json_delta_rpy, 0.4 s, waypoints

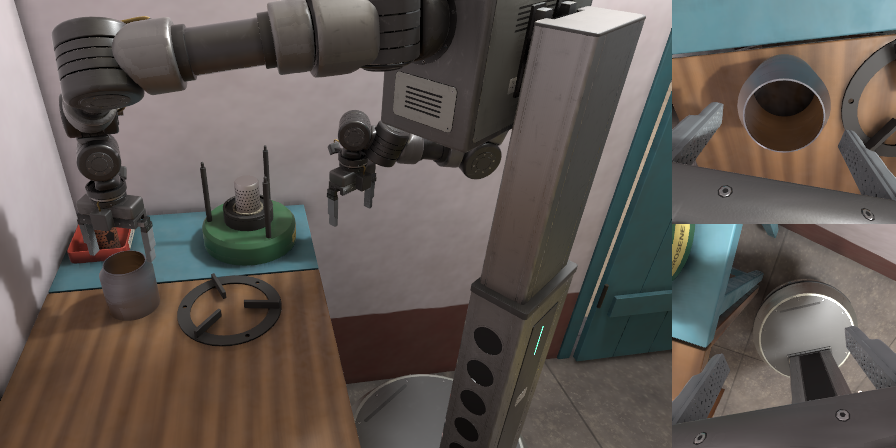R 310 44 96, 0 0 -100, 0 -100 0, 110. L 472 536 137, 0 0 -100, -81 -58 0, 110. Base. Camera -421 845 756, 59 -60 -54, -71 -71 2

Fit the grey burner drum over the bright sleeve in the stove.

{"right": {"position": {"x": 0.4, "y": -0.1, "z": -0.1}}, "left": {"position": {"x": 0.0, "y": 0.1, "z": -74.3}}, "base": {"forward": 0.1, "left": 0.0, "turn_left": 0.0}}
